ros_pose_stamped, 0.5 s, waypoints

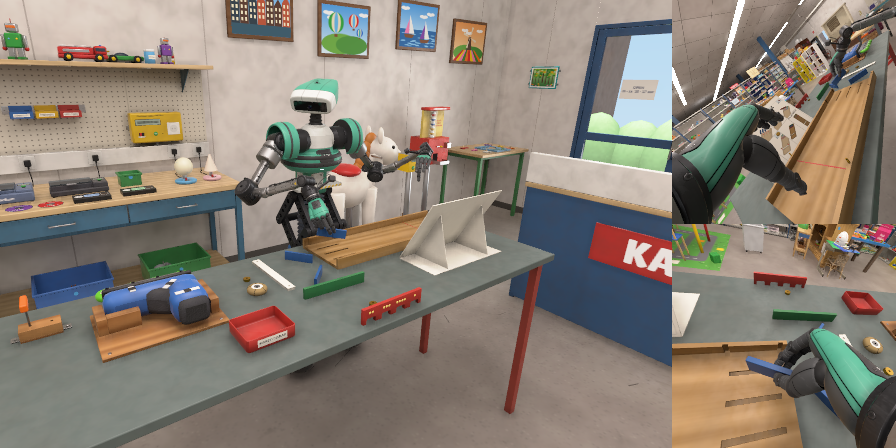R 521 -292 124, 18 36 -92, 86 -51 -3, 5, tips 15 35 124, 23 55 125, 6 55 125, -10 43 56, -22 41 51. L 397 363 241, 32 -47 -82, -47 68 -57, 96, tips 15 12 123, 21 -106 124, 4 -106 125, -13 -107 122, -28 -104 102. Base. Camera 1751 -1271 697, -73 60 -33, 63 78 2
right_pose: {position: {x: 0.5214, y: -0.2924, z: 0.1236}, orientation: {x: -0.851, y: -0.482, z: -0.170, w: 0.116}}
right_gripper: {position: 0.0054}
right_thumb: {thumb_x: 0.0152, thumb_y: 0.0349, thumb_z: 0.1241}
right_index: {index_x: 0.0229, index_y: 0.0554, index_z: 0.1254}
right_middle: {middle_x: 0.0062, middle_y: 0.0552, middle_z: 0.1249}
right_ring: {ring_x: -0.0101, ring_y: 0.0427, ring_z: 0.0560}
right_little: {little_x: -0.0216, little_y: 0.0414, little_z: 0.0508}
left_pose: {position: {x: 0.3968, y: 0.3635, z: 0.2413}, orientation: {x: -0.285, y: 0.911, z: -0.285, w: 0.088}}
left_gripper: {position: 0.0960}
left_thumb: {thumb_x: 0.0151, thumb_y: 0.0120, thumb_z: 0.1231}
left_index: {index_x: 0.0211, index_y: -0.1057, index_z: 0.1242}
left_middle: {middle_x: 0.0040, middle_y: -0.1062, middle_z: 0.1253}
left_ring: {ring_x: -0.0125, ring_y: -0.1069, ring_z: 0.1215}
left_little: {little_x: -0.0281, little_y: -0.1044, little_z: 0.1022}
base: {forward: 0.0000, left: 0.0000, turn_left: 0.000}

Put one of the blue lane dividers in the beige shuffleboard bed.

right_pose: {position: {x: 0.5578, y: -0.2611, z: 0.0899}, orientation: {x: -0.733, y: -0.627, z: -0.199, w: 0.174}}
right_gripper: {position: 0.0000}
right_thumb: {thumb_x: 0.0164, thumb_y: 0.0467, thumb_z: 0.1202}
right_index: {index_x: 0.0219, index_y: 0.0496, index_z: 0.1232}
right_middle: {middle_x: 0.0055, middle_y: 0.0493, middle_z: 0.1221}
right_ring: {ring_x: -0.0104, ring_y: 0.0422, ring_z: 0.0558}
right_little: {little_x: -0.0212, little_y: 0.0414, little_z: 0.0507}
left_pose: {position: {x: 0.3968, y: 0.3636, z: 0.2412}, orientation: {x: -0.285, y: 0.911, z: -0.285, w: 0.088}}
base: {forward: 0.0000, left: -0.0001, turn_left: 0.000}
